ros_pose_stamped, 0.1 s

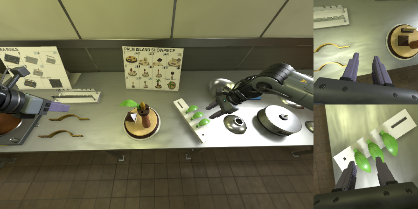R 511 -303 137, -1 40 -92, 100 4 1, 45. L 467 377 284, 43 -15 -89, -32 -95 0, 32. Base. Camera 231 -2 635, 56 -1 -83, -2 -100 0
right_pose: {position: {x: 0.5105, y: -0.3025, z: 0.1369}, orientation: {x: -0.678, y: -0.706, z: -0.143, w: 0.145}}
right_gripper: {position: 0.0454}
left_pose: {position: {x: 0.4669, y: 0.3769, z: 0.2836}, orientation: {x: 0.959, y: -0.160, z: 0.231, w: 0.038}}
left_gripper: {position: 0.0322}
base: {forward: 0.0000, left: 0.0000, turn_left: 0.000}

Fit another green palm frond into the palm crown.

right_pose: {position: {x: 0.5080, y: -0.3110, z: 0.1220}, orientation: {x: -0.619, y: -0.754, z: -0.141, w: 0.171}}
left_pose: {position: {x: 0.4670, y: 0.3769, z: 0.2839}, orientation: {x: 0.959, y: -0.160, z: 0.231, w: 0.038}}
base: {forward: 0.0001, left: 0.0001, turn_left: 0.000}
